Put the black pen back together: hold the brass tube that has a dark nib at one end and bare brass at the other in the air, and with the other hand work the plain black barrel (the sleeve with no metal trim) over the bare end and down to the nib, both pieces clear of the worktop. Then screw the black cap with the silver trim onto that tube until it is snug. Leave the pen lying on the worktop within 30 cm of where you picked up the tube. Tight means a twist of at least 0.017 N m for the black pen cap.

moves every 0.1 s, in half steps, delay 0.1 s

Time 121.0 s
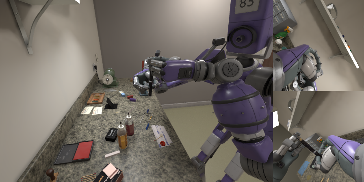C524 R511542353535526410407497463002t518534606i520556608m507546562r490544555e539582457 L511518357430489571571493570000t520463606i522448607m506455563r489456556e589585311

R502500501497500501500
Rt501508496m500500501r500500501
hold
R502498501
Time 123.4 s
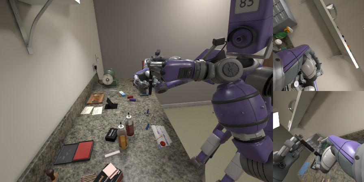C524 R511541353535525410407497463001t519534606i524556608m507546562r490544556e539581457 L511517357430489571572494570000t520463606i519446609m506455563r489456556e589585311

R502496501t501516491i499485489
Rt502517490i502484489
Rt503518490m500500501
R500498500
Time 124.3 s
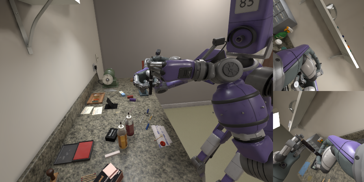C524 R512541353535525410407496463001t518535606i519556608m507546563r490544556e539581457 L511517357432489572573494568000t520463606i519446609m506455563r489456556e589585311

L497504496498562499500e524482458
L498502495499566497500e512478472
L496502495501572498500
L496500495500572500500
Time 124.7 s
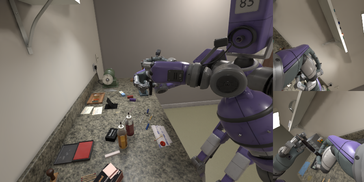C524 R512541353535525410407497463001t518535606i519556608m507546563r490544556e539582457 L511518358471491595595494529000t520463606i519446609m506455563r489456556e593581304

L496502495500572500500
L496500498500572500500
L496502503498570499500t500485492i504518484
L498500504497560501500
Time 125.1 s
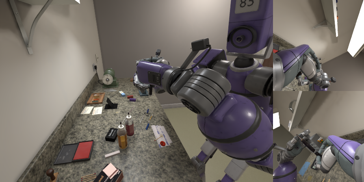C524 R512541353535525410407497463001t518535606i519556608m507546563r490544556e539581457 L512518357522491597597493477000t520463606i519446609m506455563r489456556e584572309

L499500502499550502500
L500502500500536500500
L500502500500520500500
hold
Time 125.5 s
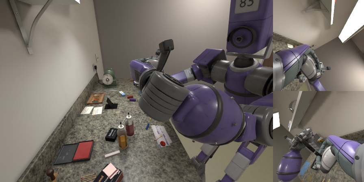C524 R512541353535525410407496463001t518535606i519556608m507546563r490544556e539581457 L513517357553492585585494447000t520462606i519446609m506455563r489456556e574554318

L500502500
hold
hold
Lt500491496i503512491
Lt500498500i500502499
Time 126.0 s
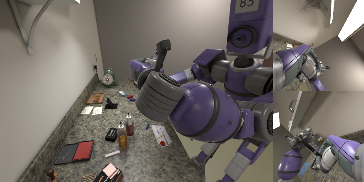C524 R512541353535525410407497463001t518535606i519556608m507546563r490544556e539581457 L513517357553492584584494446000t520462606i519446609m506455563r489456556e574552320

Ri504483488 Lt500501500i500499500
Lt500502500i500498500
Lt500502500i500498500
Lt500503500i500497500
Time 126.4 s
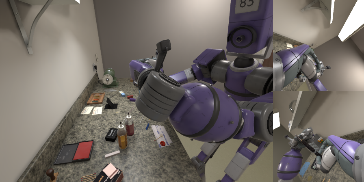C524 R512541353535525410407496463001t518535606i519556608m507546563r490544556e539581457 L513518357553492584584494446000t520464606i519445609m506455563r489456556e574552320

Lt499508500i499490499m500501503r500501503
Rt503514493i503486490m500500499 Lt498508500i499491499m500502507r500501505
Rt502509496i502490493r500500499 Lt498505500i499494499m500502507r500501505
Rt502507498i502492495 Lt499500501i500499500m500501507r500501505
